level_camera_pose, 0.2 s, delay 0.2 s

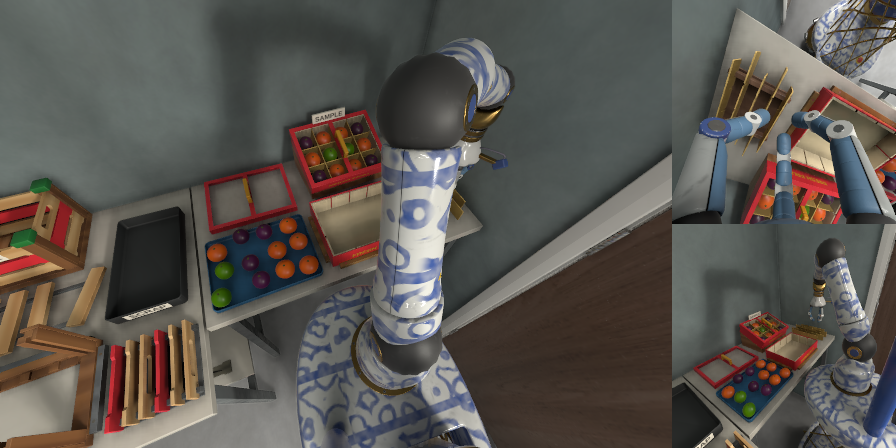R 289 512 479, 0 100 -1, -94 0 -34, 27, tips 0 -27 147, 16 9 147, -16 9 147. Base. Head -16 56. Camera 672, 0 83 56, 100 0 0
R572628370500600499406500466027t500500500i500500500m500500500 B500500500 E500500

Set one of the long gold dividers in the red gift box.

R570634379500600499406500465017t500508500i497498499m504498499
